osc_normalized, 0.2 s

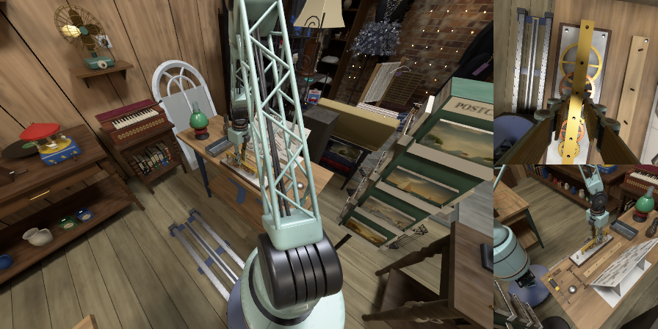R 581 -401 878, 0 0 -100, 0 -100 0, 31. Base. Camera 35 149 1598, 48 -53 -70, -74 -67 0

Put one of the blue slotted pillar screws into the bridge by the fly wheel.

[-0.080, -0.005, 0.085, 0.000, 0.000, 0.000, 0.65, 0.000, 0.000, 0.000]
